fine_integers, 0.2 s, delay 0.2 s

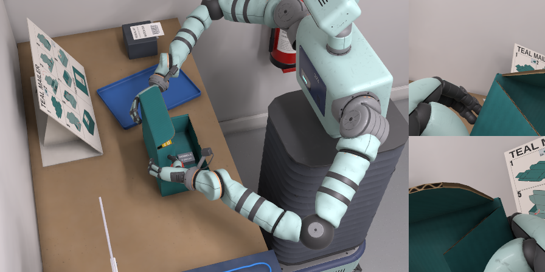R 581 -109 964, 9 92 -37, 100 -8 5, 39, tips 13 12 104, 18 64 105, 3 65 105. L 580 57 964, 10 -92 -37, -100 -9 -4, 38, tips 13 -14 104, 18 -65 105, 4 -64 105. Base. Camera 792 1074 2307, -20 -61 -77, -96 29 2
58139,-10901,96355,-15410,-14712,-10935,3909,1297,1239,10422,1787,6354,10537,307,6462,10520,58003,5720,96380,15463,-14577,10929,3787,1330,-1411,10367,1813,-6506,10515,366,-6410,10474,0,0,0

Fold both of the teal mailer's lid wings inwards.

57692,-11745,96321,-15629,-14549,-11042,5901,1277,-190,10309,1791,7269,10531,306,7306,10523,57627,6525,96371,15669,-14461,11109,6115,1314,390,10264,1814,-7221,10507,365,-7265,10478,7,-4,-1
